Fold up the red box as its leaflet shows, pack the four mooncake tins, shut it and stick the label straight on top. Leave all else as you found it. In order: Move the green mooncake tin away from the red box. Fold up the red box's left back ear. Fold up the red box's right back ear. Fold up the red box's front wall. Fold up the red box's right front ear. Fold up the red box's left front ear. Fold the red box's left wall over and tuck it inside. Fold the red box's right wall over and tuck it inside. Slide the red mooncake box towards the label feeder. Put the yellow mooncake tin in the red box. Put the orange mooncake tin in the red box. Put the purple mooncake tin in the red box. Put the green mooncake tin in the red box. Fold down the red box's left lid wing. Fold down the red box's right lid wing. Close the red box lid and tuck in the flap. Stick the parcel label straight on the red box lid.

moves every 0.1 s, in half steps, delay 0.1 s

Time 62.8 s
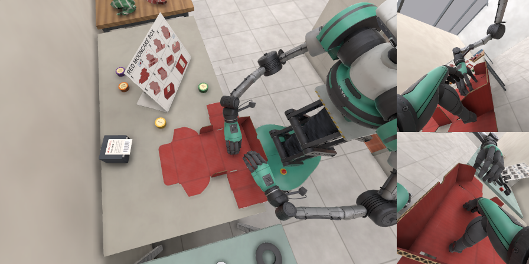C566 R536709332497600495523496403096t516488622i521604625m504603625r487605621l472602603e583672420 L554694305476573564527568432093t515516620i521408625m504408625r488407621l473407608e654678256

Rt502506501 L498510573500540500500t500494501
Rm502491502 L513518570500540500500t501490502
L526524557500536500500t502489502
L530524542500528500500t501493502
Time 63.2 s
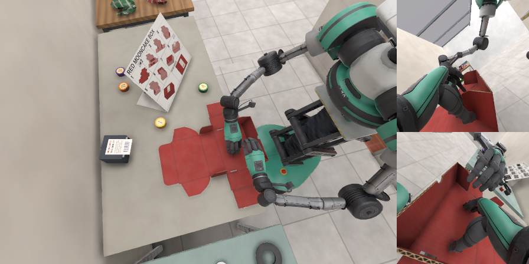C566 R536709332497600496523497403096t516489622i521604625m504604625r487605621l472602603e583672420 L556695319495573568506568427088t514511621i521408625m504408625r488407621l472406607e639679261

Rt502506501 L519516524502516501500t501494501
L506502508t501494502i500504500m500503500r500504500l500502501
L492470491501502498500t501487502i500510500m500509500r500509500l500507502e490486487
L481440476498500499500t501483502i500513500m500512500r500513500l500511502
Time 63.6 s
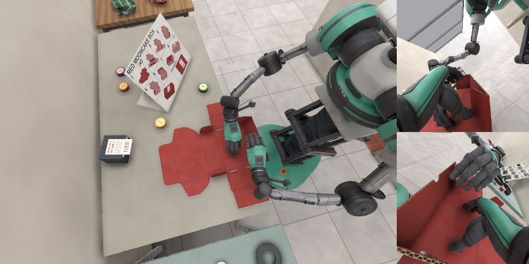C566 R536709333497600496523497403096t516489622i521604625m504604625r487605621l472602603e583672420 L560697323501573568499568427078t514503623i521410625m504409625r488409621l472407608e637680263

L470434460491496498500i500513500m500512500r500513500l500511501
L467448445481490498500t500488500i500512500m500512500r500512500l500511500
L463468431474486497500t500489500i500512500m500512500r500512500l500510500
L461480424468484498500t500489500i500504500m500510500r500505500l500510500
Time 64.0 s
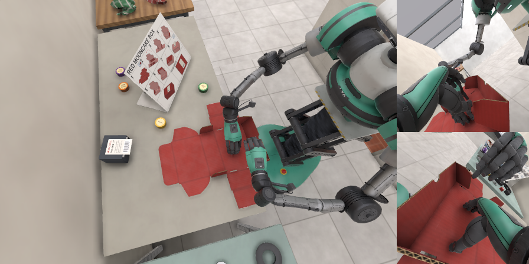C566 R536709333497600496523497403096t516489622i521604625m504604625r487605621l472602603e583672420 L554685314499579561502561421045t515486624i521426625m504425625r488425621l472422609e633674258

Rm503490502 L457490426466484498500t500490500i500504500m500505500r500504500l500504500
L452494432464484497500t500499500i500502500m500501500r500503500l500504500
L443498446463484498500t501486497i500511498m500504499
L435502460463486498500t500498500i500501500m500501500
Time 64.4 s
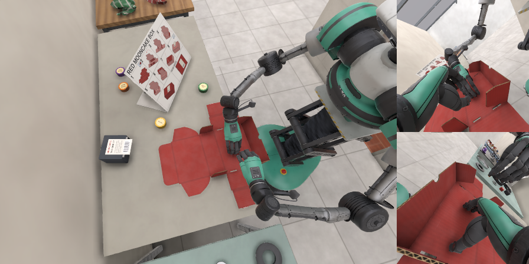C566 R536709333497600496523496403096t516488622i521604625m504604625r487605621l472602603e583672420 L545683299495591541513541410030t515477624i521432625m504431625r488431621l472429610e629666253

L426508476463488501500t501490498i500504499m500503499
L419514488463490501500t502480493i500509497m501506498
L416518496460490501500t499503501i500497501m500499501
L417524497463490501500t499509503
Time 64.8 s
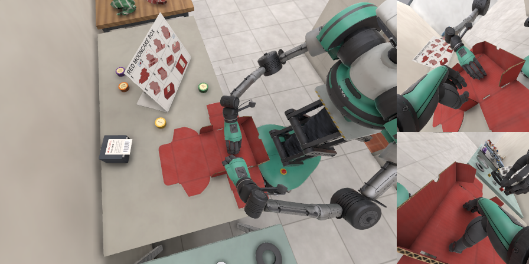C566 R536709332497600496523496403096t516488622i521604625m504604625r487605621l472602603e583672420 L530684293493599515520517403006t517460620i521441623m504437624r488432621l472430610e618658255

L436538499473494501500
Rm502489502 L456550500484496500500
L479540501
hold
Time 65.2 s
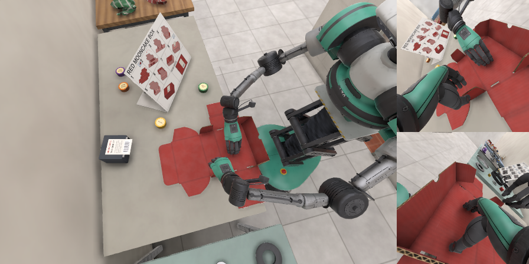C566 R536709332497600496523496403096t516488622i521604625m504604625r487605621l472602603e583672420 L519691292493600498524500403026t515473624i521433626m504433626r488432621l472430610e607653262

L497506500499500502500
hold
hold
hold
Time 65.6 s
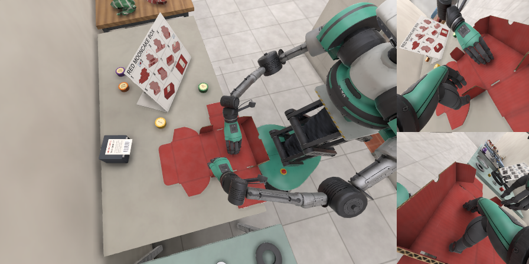C566 R536709332497600496523496403096t516488622i521604625m504604625r487605621l472602603e583672420 L519692292492600498525500403026t515473625i521433626m504433626r488432621l472430610e607653263

Rt501507502
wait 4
Rt501507501
hold
Rt501506501
hold
L496512499t500495500i500505500m500505500r500504500l500505500
L496530499t500493498i500504499m500502499r500505500
L494546501t500498500i500502500m500502500r500500501l500502500
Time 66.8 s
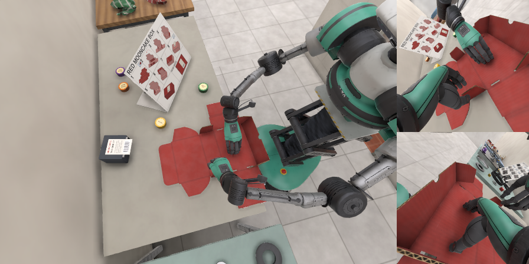C566 R536709332497600496523496403096t515488622i521604625m504604625r487605621l472602603e583672420 L519693292492600498525500403022t515471625i521435626m504435626r488434621l472433610e607653263

L495552503502502501500t500497499i500502499m500501499r500502500l500501500
L495546503t501488497i500507498m500504499
L497528500t500501500i501500500m501500500
Lt501493498i500504499m500502499
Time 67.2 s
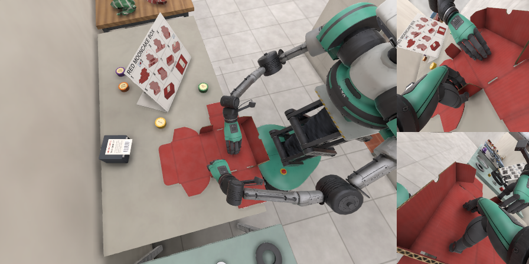C566 R536709332497600496523496403096t515488622i521604625m504604625r487605621l472602603e583672420 L518701292491600498524501403009t516463623i521440624m504438624r488437621l472435610e607656265

Lt501487495i500507498m500504499
Lr500505500l500505500
Lt502483493i499509497m500505498l500506500
L497504500i499509497m500504499
